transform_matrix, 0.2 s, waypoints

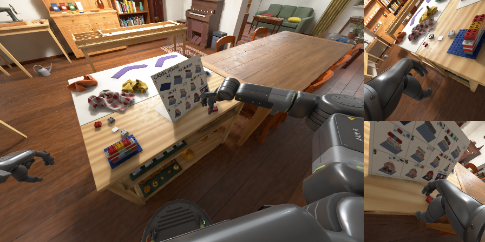R 562 -285 108, -1 0 -100, 100 4 -1, 54, tips 15 13 124, 23 81 125, 6 81 125, -10 40 66, -21 39 60. L 360 430 131, 0 0 -100, -100 9 0, 42, tips 15 -18 124, 24 -75 125, 7 -75 126, -10 -41 66, -21 -39 60. Base. Head -13 46. Camera 94 -18 587, 64 -16 -75, -23 -97 1
right matrix: -0.043 0.999 -0.005 0.562 0.999 0.043 0.000 -0.285 0.000 -0.005 -1.000 0.108; gripper: 0.054; thumb: 0.015 0.013 0.124; index: 0.023 0.081 0.125; middle: 0.006 0.081 0.125; ring: -0.010 0.040 0.066; little: -0.021 0.039 0.060
left matrix: -0.094 -0.996 0.000 0.360 -0.996 0.094 -0.003 0.430 0.003 0.000 -1.000 0.131; gripper: 0.042; thumb: 0.015 -0.018 0.124; index: 0.024 -0.075 0.125; middle: 0.007 -0.075 0.126; ring: -0.010 -0.041 0.066; little: -0.021 -0.039 0.060
base: 0.000 0.000 0.000
head: -0.234 0.803

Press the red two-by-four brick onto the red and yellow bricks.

right matrix: -0.079 0.997 -0.001 0.594 0.997 0.079 0.000 -0.324 0.000 -0.001 -1.000 0.098; gripper: 0.053; thumb: 0.015 0.012 0.124; middle: 0.006 0.082 0.125; little: -0.021 0.040 0.058
left matrix: -0.094 -0.996 0.005 0.360 -0.996 0.094 0.001 0.430 -0.002 -0.005 -1.000 0.131; thumb: 0.015 -0.017 0.124; little: -0.021 -0.039 0.059
